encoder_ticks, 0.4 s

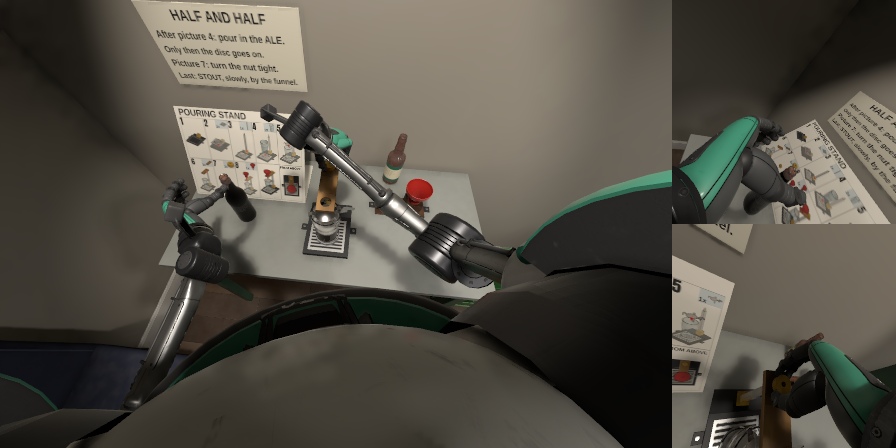R joints 29 7 -38 95 -16 -106 75, 502 -103 253, 3 0 -100, 69 -72 2, 23, tips 15 26 124, 24 63 125, 6 66 126, -10 42 56, -22 42 51. L joints -19 22 -19 123 126 49 -30, 461 209 292, 90 -33 -27, -35 -94 0, 88, tips 15 5 124, 21 -98 126, 4 -98 125, -13 -98 121, -28 -97 106. Torso joints 413. Base. Head -14 60. Camera 68 -15 705, 47 -12 -87, -24 -97 0
2379,2127,1619,3128,1869,844,2901,23,15,26,124,24,63,125,6,66,126,-10,42,56,-22,42,51,1835,2297,1833,3444,3480,2601,1707,88,15,5,124,21,-98,126,4,-98,125,-13,-98,121,-28,-97,106,413,0,0,2048,1891,2735

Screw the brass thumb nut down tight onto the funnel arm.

2341,2314,1626,3266,2154,1104,2524,33,15,21,124,24,70,125,7,73,126,-10,42,57,-21,41,51,1835,2297,1834,3445,3482,2601,1706,88,15,4,124,21,-97,125,4,-99,125,-13,-98,121,-28,-98,106,412,0,0,2048,1892,2733
